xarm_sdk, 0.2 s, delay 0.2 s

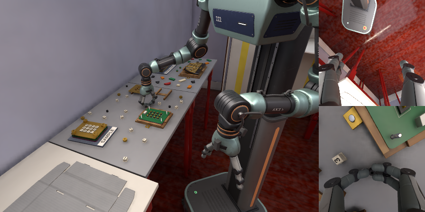R 362 -398 0, 0 0 -100, 95 32 0, 4, tips 0 -13 129, 12 7 130, -12 8 130. L 263 250 115, 0 0 -100, -21 98 0, 126, tips 0 75 145, 12 -74 147, -12 -74 147. Base. Camera 546 602 621, -21 -82 -53, -96 28 -6
right.set_servo_cartesian([362.4, -397.6, 0.3, -179.9, -0.1, 108.5])
right.set_gripper_position(26)
right.move_thumb(0.0, -13.4, 128.7)
right.move_index(11.5, 7.4, 130.3)
right.move_middle(-11.5, 7.6, 130.2)
left.set_servo_cartesian([262.8, 249.6, 115.3, 179.9, 0.0, -167.8])
left.set_gripper_position(850)
left.move_thumb(0.0, 75.1, 145.4)
left.move_index(11.5, -74.1, 146.5)
left.move_middle(-11.5, -74.1, 146.5)
base.move(0.0, 0.0, 0.0)

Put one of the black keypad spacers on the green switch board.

right.set_servo_cartesian([362.2, -397.9, 5.3, -179.9, -0.1, 108.5])
right.set_gripper_position(0)
right.move_thumb(0.0, -10.7, 128.1)
right.move_index(11.5, 4.4, 129.3)
right.move_middle(-11.5, 4.7, 129.2)
left.set_servo_cartesian([262.7, 249.3, 115.4, 179.9, 0.0, -167.8])
base.move(0.0, 0.2, 0.0)
